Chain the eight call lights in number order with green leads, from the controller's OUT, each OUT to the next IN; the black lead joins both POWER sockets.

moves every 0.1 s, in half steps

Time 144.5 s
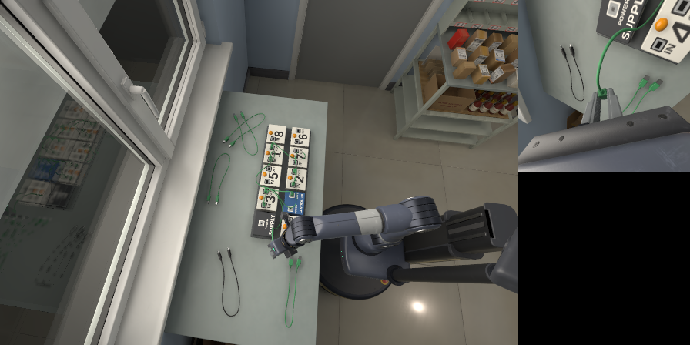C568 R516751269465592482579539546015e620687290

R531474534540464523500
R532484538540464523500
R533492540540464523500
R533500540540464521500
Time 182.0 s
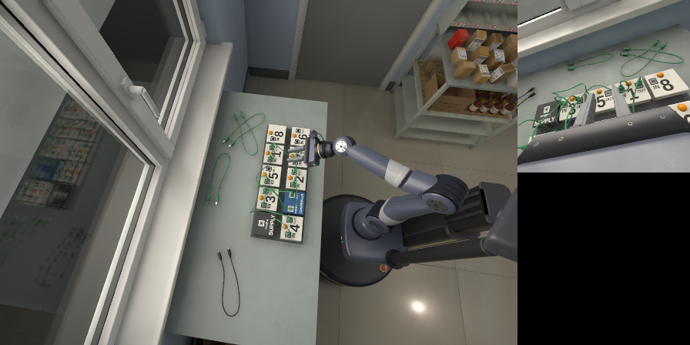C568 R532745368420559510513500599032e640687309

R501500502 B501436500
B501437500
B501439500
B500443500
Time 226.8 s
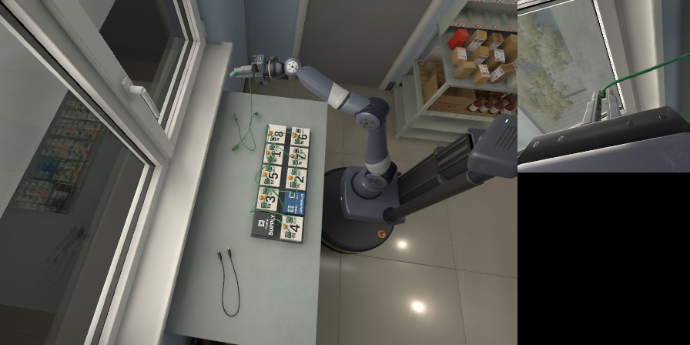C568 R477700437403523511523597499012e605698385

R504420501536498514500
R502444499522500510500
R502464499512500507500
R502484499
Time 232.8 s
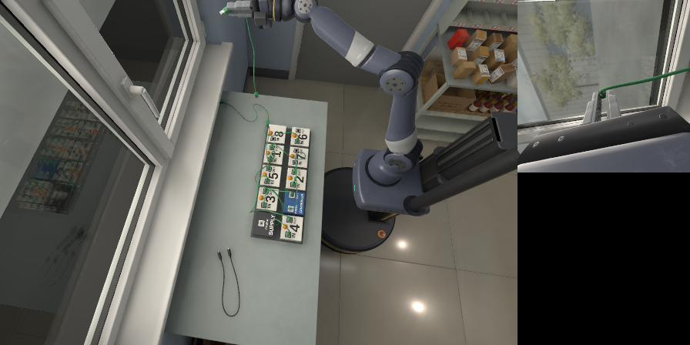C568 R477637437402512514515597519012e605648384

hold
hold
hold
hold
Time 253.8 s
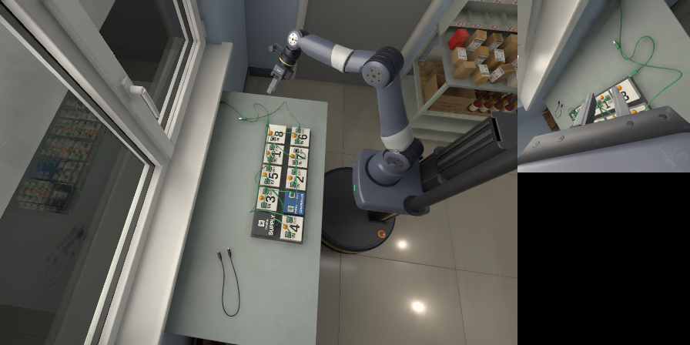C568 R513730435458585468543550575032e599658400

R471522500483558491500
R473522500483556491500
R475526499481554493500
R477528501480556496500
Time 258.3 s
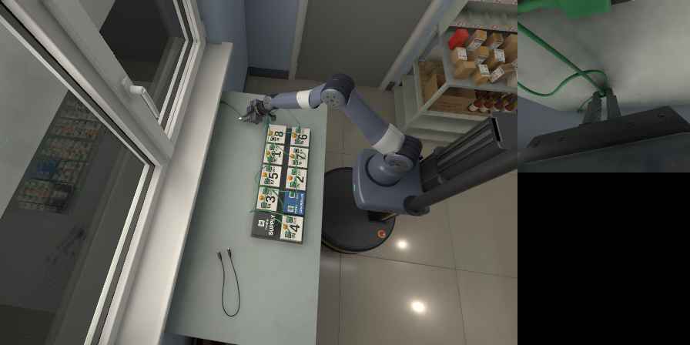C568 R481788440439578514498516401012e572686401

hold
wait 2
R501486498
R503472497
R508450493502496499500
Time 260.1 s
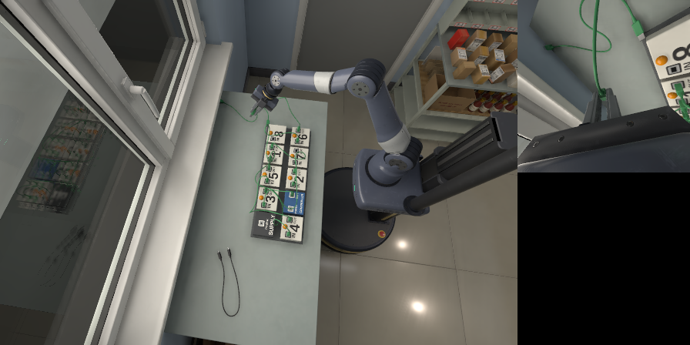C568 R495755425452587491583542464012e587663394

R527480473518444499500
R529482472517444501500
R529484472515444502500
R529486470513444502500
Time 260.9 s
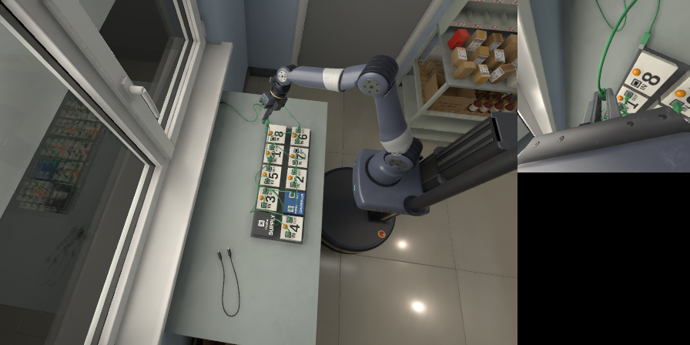C568 R507749413462589473575546547012e593657391

R531494472511442509500
R531494472510444512500
R531494470508444512500
R529496470508444514500
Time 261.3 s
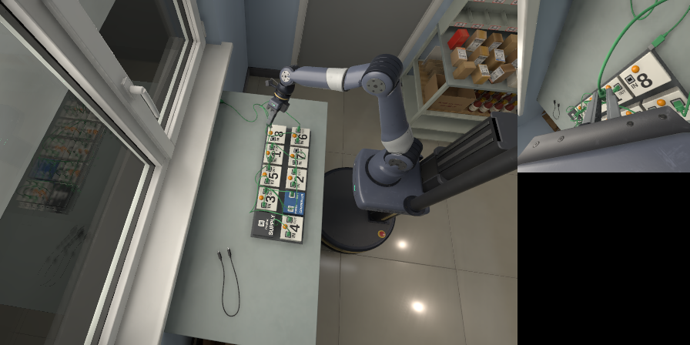C568 R514748406468588464544547576012e595655390

R529496470507444517500
R531496470505444517500
R531496470505444517500
R533498469504444520500
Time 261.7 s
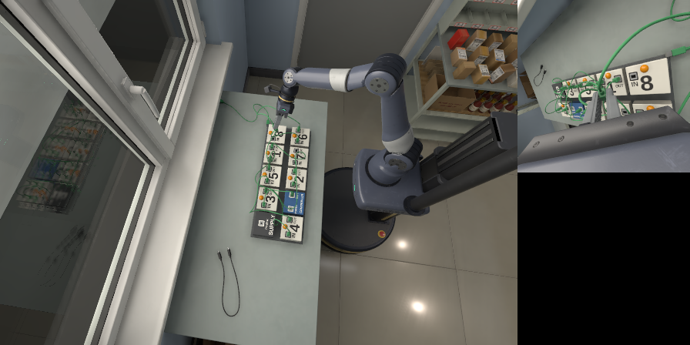C568 R520747400474585455502547588012e597653389

R531500470504446522500
R531500470503446522500
R531500470501446525500
R529502470501448525500
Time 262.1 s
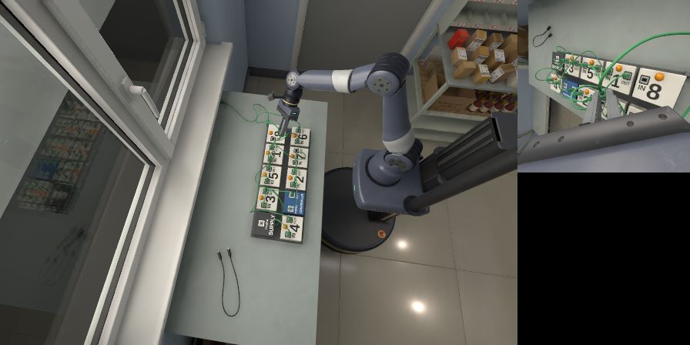C568 R526748393479582447459542581012e598652388

R531502470500448527500
R531502470500446529500
R531502472499448530500
R530504468499450530500
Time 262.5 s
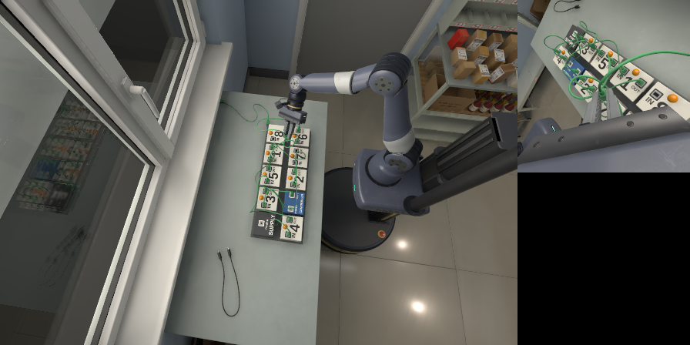C568 R533748387484577439423530557012e599652388

R532508467497450530500
R535514464495450533500
R537526464495454533500
R537550464495460531500
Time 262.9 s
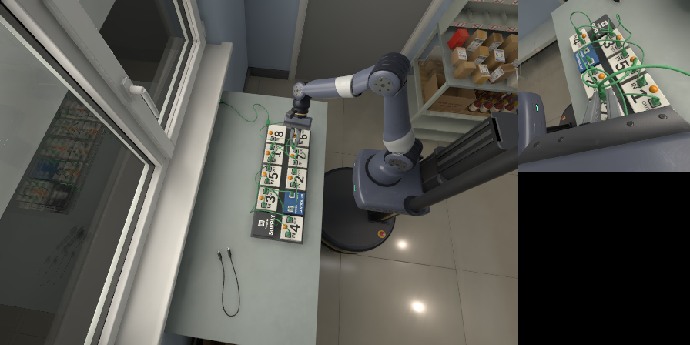C568 R540753379489572431404510525012e599652388

R534574467495466526500
R523582479499480517500
R512576490
R505556496
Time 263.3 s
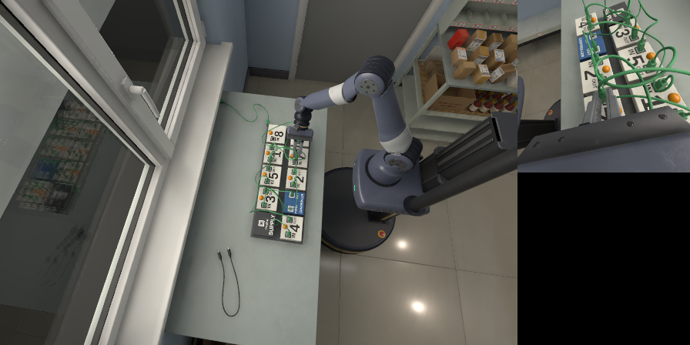C568 R544770375491569429401500513012e591658392

R504534499500500500500
R502516499
hold
hold
hold
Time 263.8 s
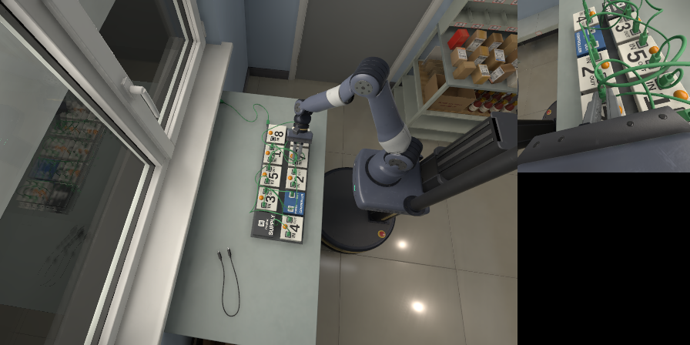C568 R545773375491569429401500513012e589661394

R502500499502500499500
R503502497
R502502493502500499500
R502504493
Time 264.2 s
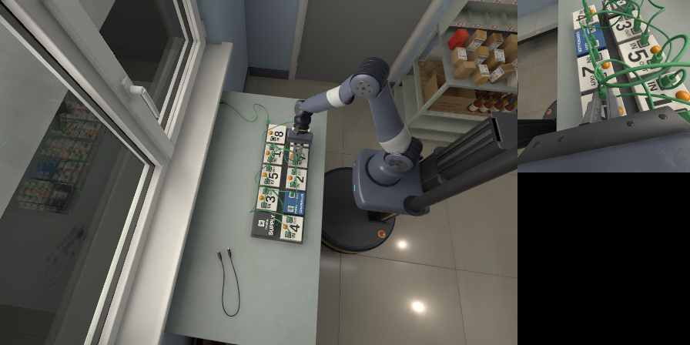C568 R545774374491570430401500513012e589661393

R501504498
R502506499
hold
hold
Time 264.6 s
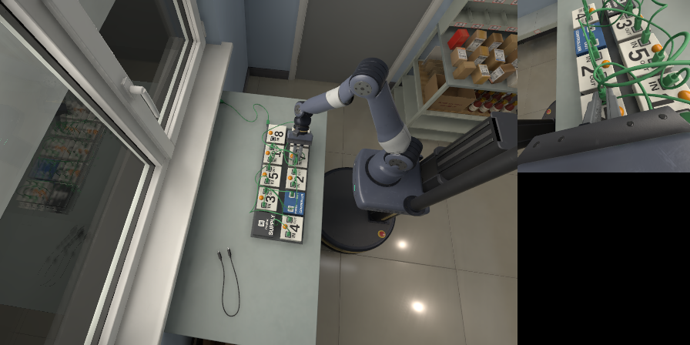C568 R545775374491570430401500513012e588661393

hold
hold
R500502500
R500504500
R502504499
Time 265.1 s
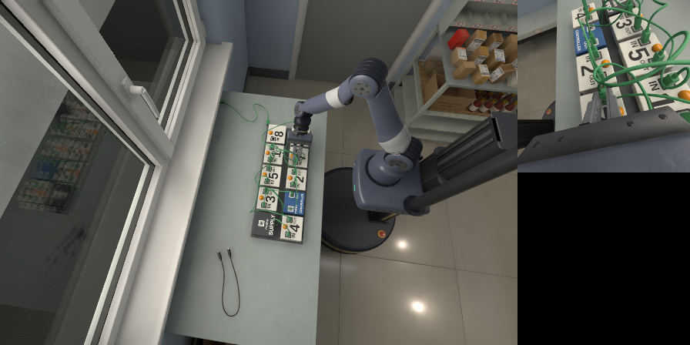C568 R545775374491570430401500513012e588662393

R502504499
R502504499
R502504499
R502504499
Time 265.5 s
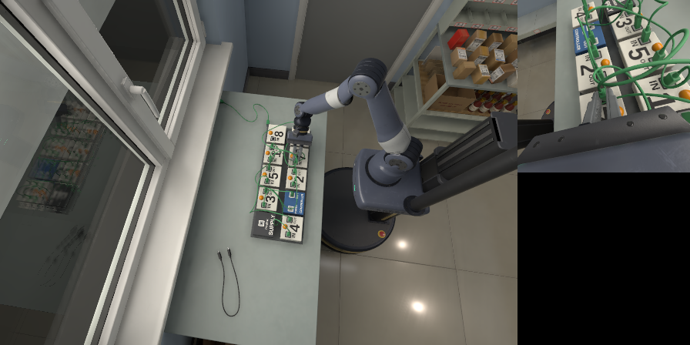C568 R545776374491570430401500513012e587662394

hold
hold
R502504499
hold
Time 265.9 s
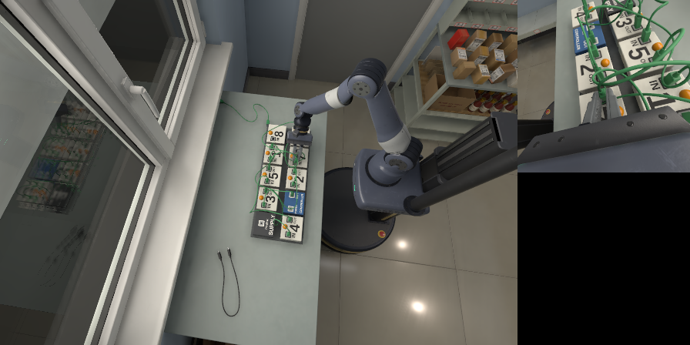C568 R545776374491570429401500513012e587662394

hold
R502504499
hold
R502506499
hold
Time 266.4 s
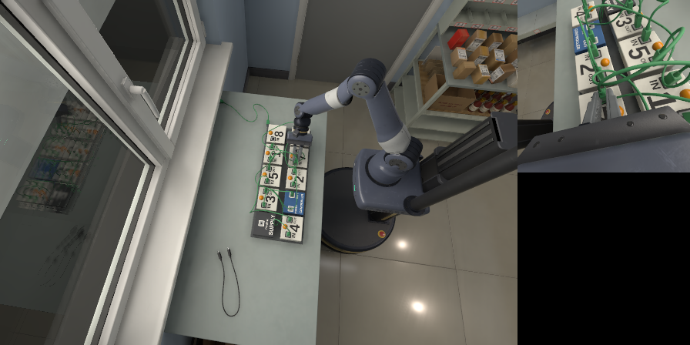C568 R545777374491570429401500513012e587663394

R502506499
hold
R502506499
R502508499
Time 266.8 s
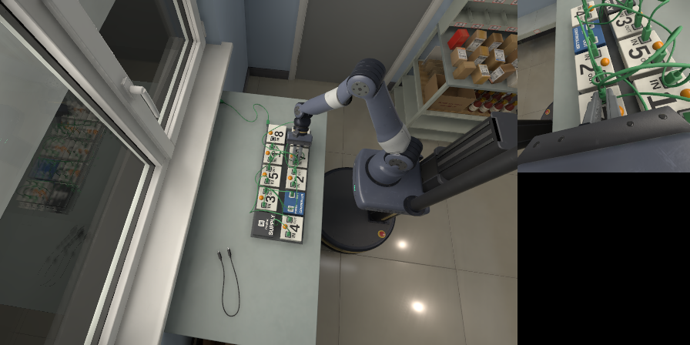C568 R545777374491570429401500513012e587663394

R502508499
R502510499
hold
R502512499
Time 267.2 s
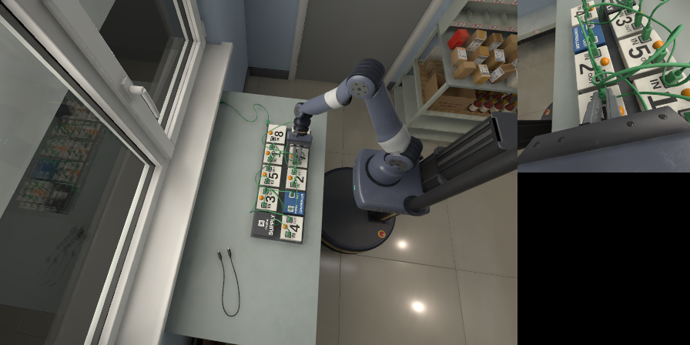C568 R545778374491570429401500513012e586663394

R502512499504500499500
R502514499
R502516499
R502516499
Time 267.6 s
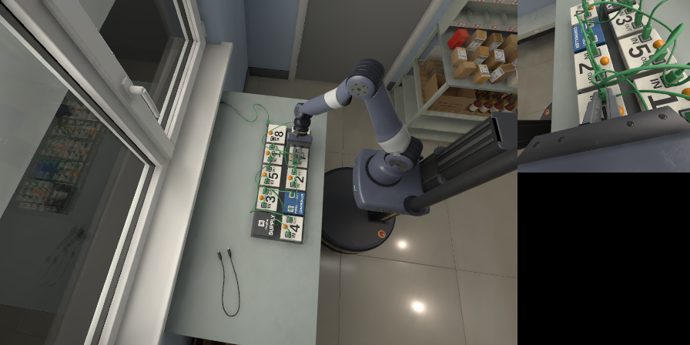C568 R545778374491570429401500513012e586664395

R502516499504500499500
R502516499
R500518500
R500520500506500498500
R500500500500500500500
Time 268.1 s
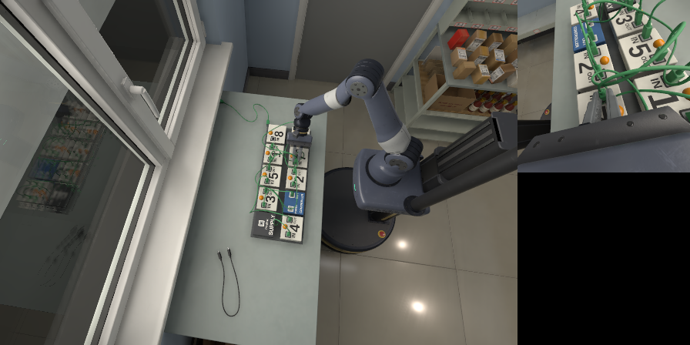C568 R545779374491570429401500513012e586664395

hold
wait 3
R500500500
R500498500
R500496500
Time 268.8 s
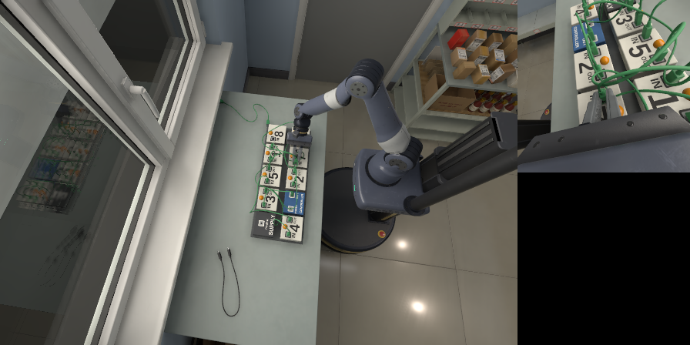C568 R545778374491570429401500513012e586664394

R500492500
R500490500
R500490500
hold
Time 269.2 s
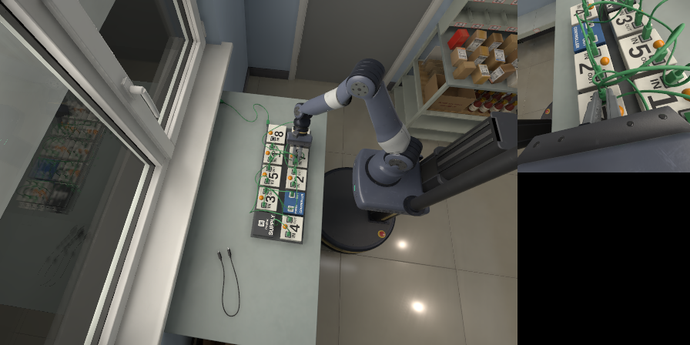C568 R545778374491571430401500513012e587663394

hold
hold
R500506500
R500516500
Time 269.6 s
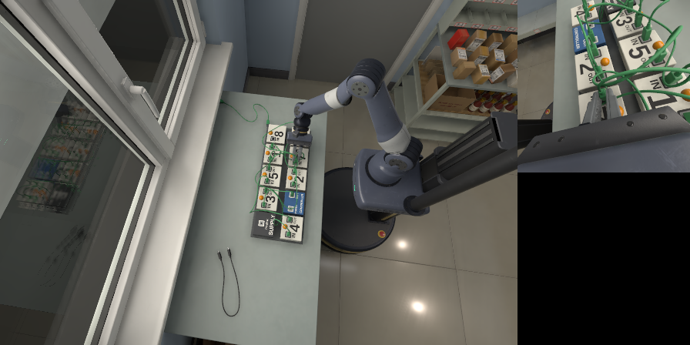C568 R545777374491570429401500512012e587663394

R500520500
R500520500
hold
hold
R500510500
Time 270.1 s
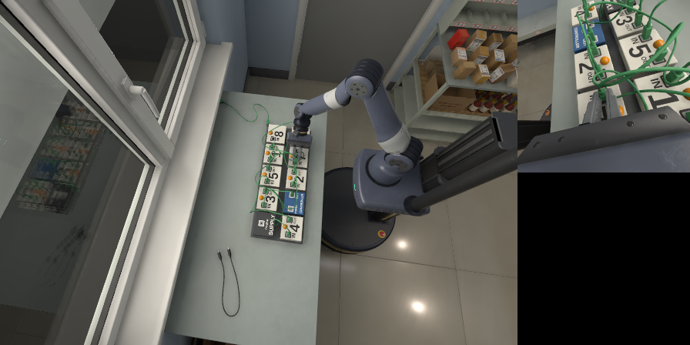C568 R545779374491569428401500512012e586665395

R500506500504500501520
R500502500
R500498500
hold
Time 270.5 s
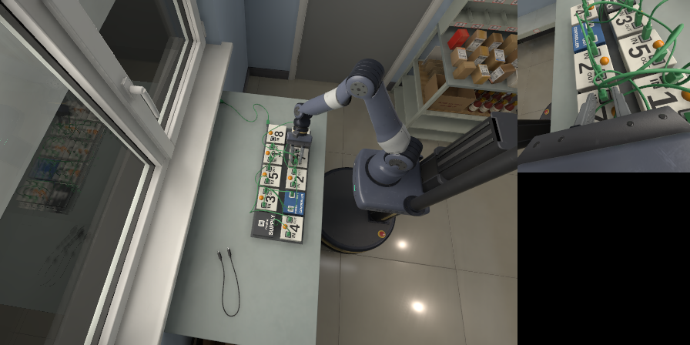C568 R545778374491570429401499512032e586664394

hold
R502492508
R504480520
R507458536
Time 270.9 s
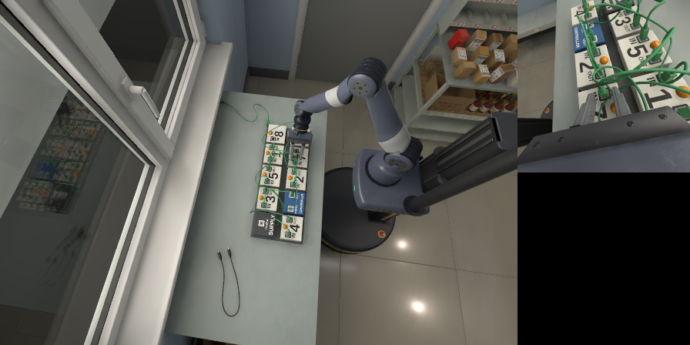C568 R545775377491570429401499512032e588663395

R509436545
R509412552
R509396552
R508400541
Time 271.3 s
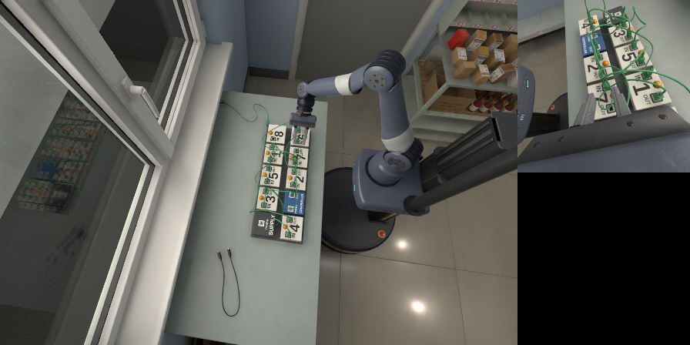C568 R547756388490570430401499513032e598655394

R507414531
R503442518498500499500
R501462510
R501482504
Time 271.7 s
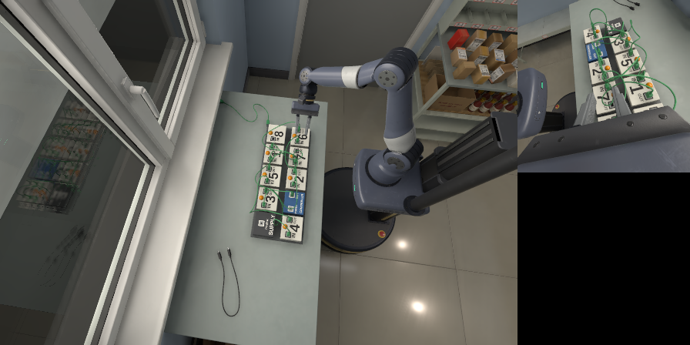C568 R547744392491570429401500513032e604651392

hold
hold
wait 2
B500497500
B500486500
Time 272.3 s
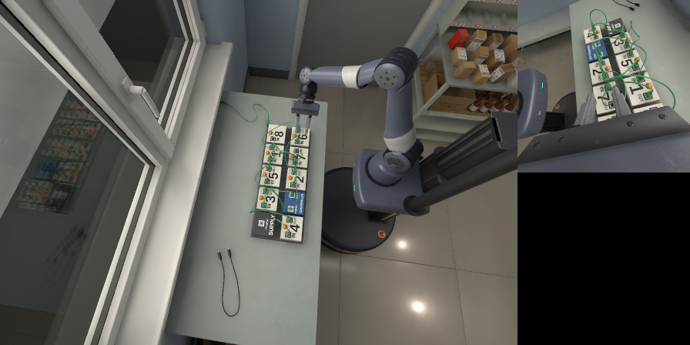C568 R547744392491570429401500513032e604651392

B499472500
B498458501
B498449501
B498442501
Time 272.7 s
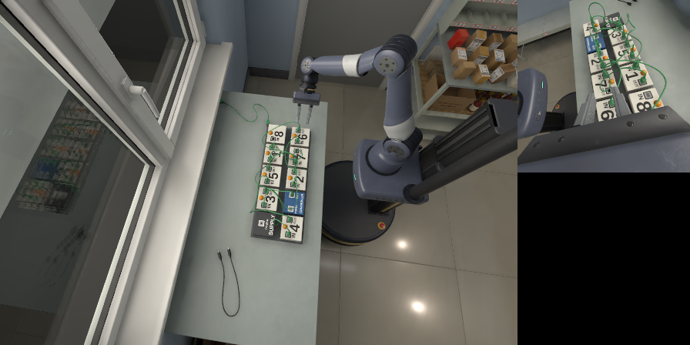C568 R550744407491570429401500513032e607651408

B498440500
B498443500
B498449501
B498459501
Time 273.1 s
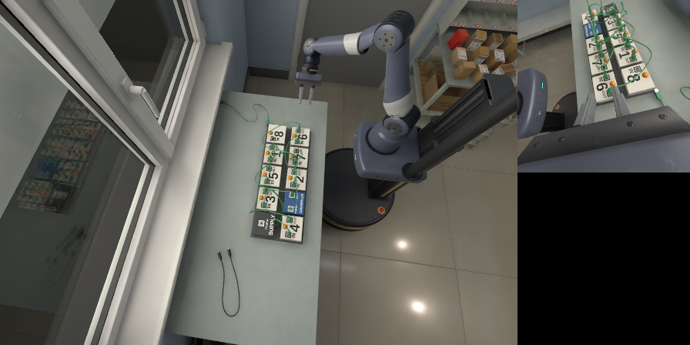C568 R554744432491570429401500512032e611651433

B499471500
R501498498 B500486500
hold
hold
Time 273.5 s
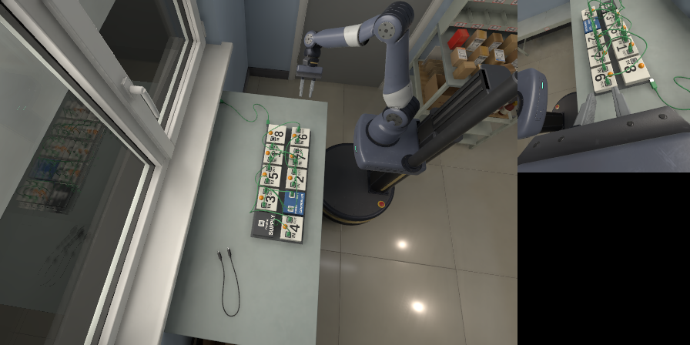C568 R555744440491570429401500512032e612651440

hold
hold
hold
hold
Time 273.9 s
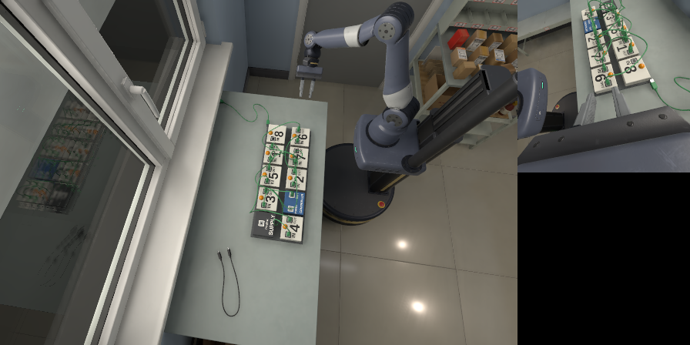C568 R555744440491570429401500512032e612651440

R490500501499502498500
R480504502500506494500
R472508504498514486500
R468512505497522478500
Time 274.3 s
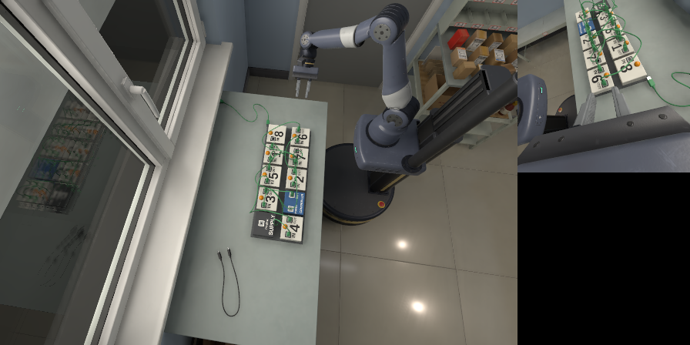C568 R550746441491570429402508520032e609653441

R470514505496528468500
R472516504497534461500
R476516503496538459500
R480516504496540457500
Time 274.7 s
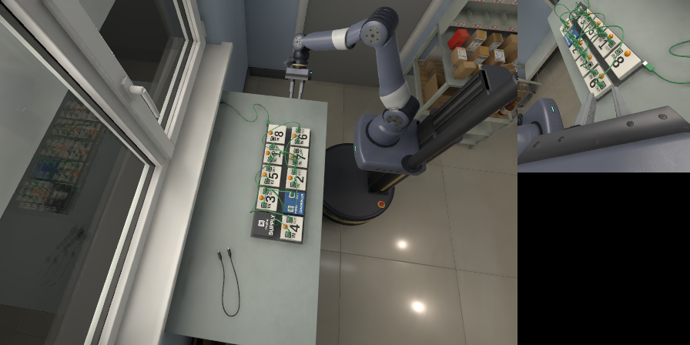C568 R544749441493570429417536543032e604657443

R482516503496540457500
R480518502496540457500
R480518502496540457500
R482516503496538459500
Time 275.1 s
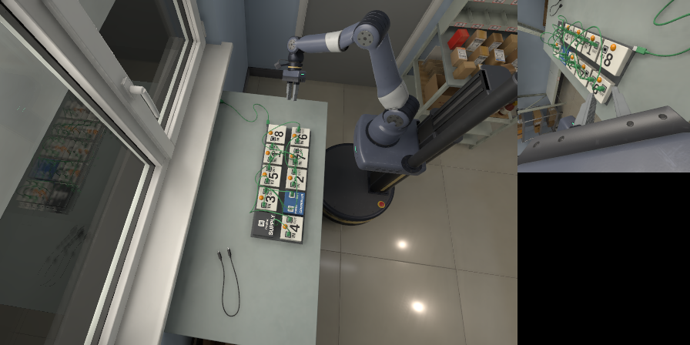C568 R540753442495570429449559562032e599661445

R482518503496538457500
R482520503496540457500
R482520503496540457500
R484518503496538457500
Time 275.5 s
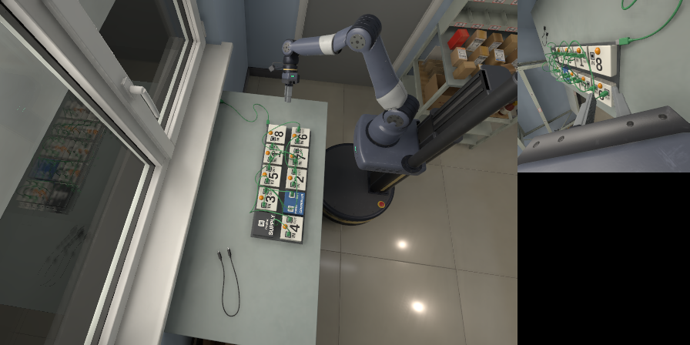C568 R535758443497569428490572569032e594666447

R484516501496538459500
R482518501496540457500
R482518503496540457500
R482520503496540457500
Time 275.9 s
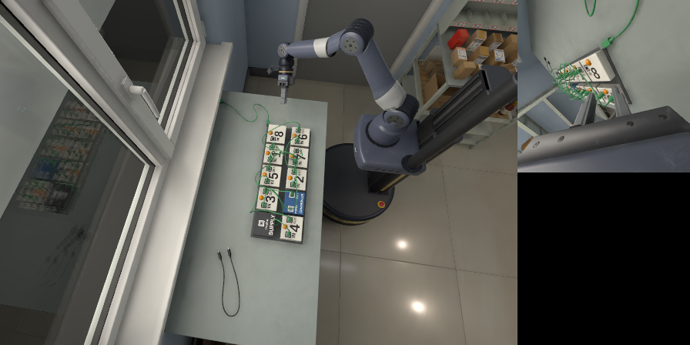C568 R531762444497568427533570563032e590671449

R482518503496538457500
R482518503496538457500
R482518503496540457500
R482516503496540457500
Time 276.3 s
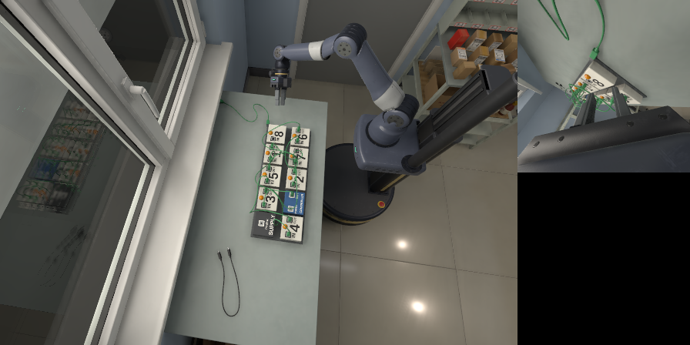C568 R527766444498566425570554546032e587677451

R482516501496540457500
R480514502496538459500
R478514504496538457500
R478516503496540457500
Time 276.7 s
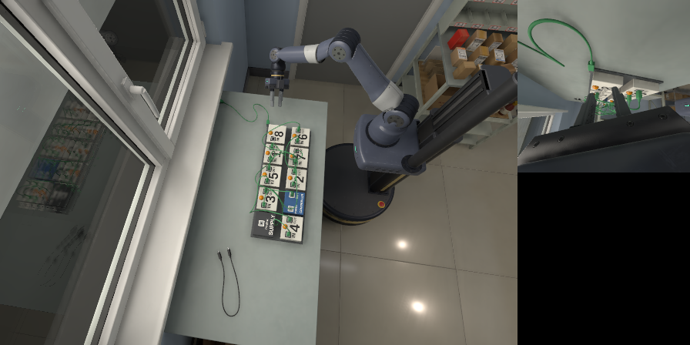C568 R522770445497565424594528521032e583683453

R475518501496540457500
R471520500497536461500
R469532495497528470500
R471542488498520480500
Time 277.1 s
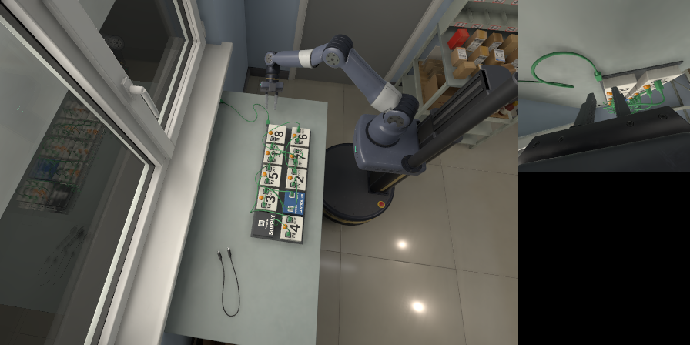C568 R515776444496564423600503497032e579691453

R483538486499510490500
R492526488
R500512494
R501502498
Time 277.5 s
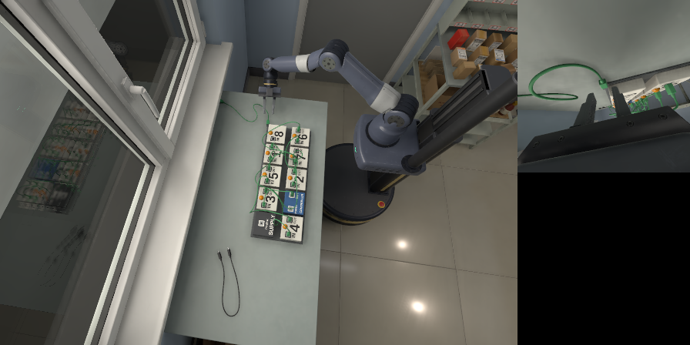C568 R514781443496564423600500494032e577695453

hold
hold
R500500494
R500504485
R499508477
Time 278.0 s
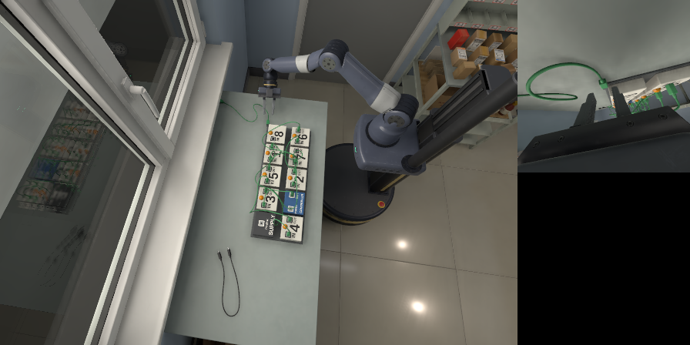C568 R513781441496564423600500494032e576695452

R500512473
R500516473
R499520475
R501522481
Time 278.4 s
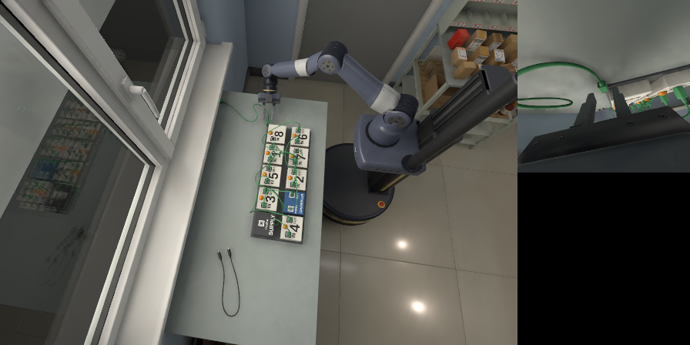C568 R513785435496564423600500494032e575696450

R501518489
R501514496
R501508498
hold
